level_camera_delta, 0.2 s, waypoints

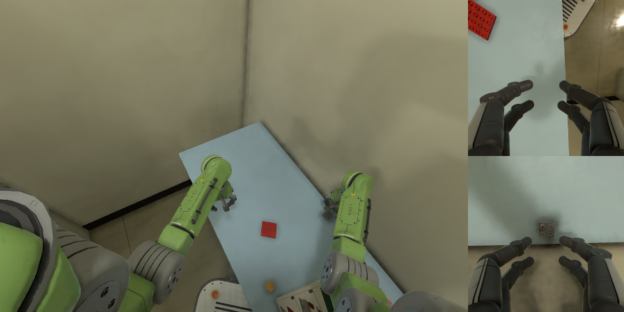R 429 858 336, 13 99 6, -46 1 89, 41, tips 19 -29 146, 18 29 147, -18 29 147, -18 -28 147. L -55 806 343, 0 100 0, -94 0 -34, 40, tips 19 28 146, 18 -28 146, -18 -27 146, -18 28 146. Base. Camera 933, 0 82 58, 100 0 0

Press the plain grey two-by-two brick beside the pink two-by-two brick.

R500513501501502500499t500500500i500500500m500499500r500500500 L500500500t500500500i500499500m500500500r500500500 B500500500
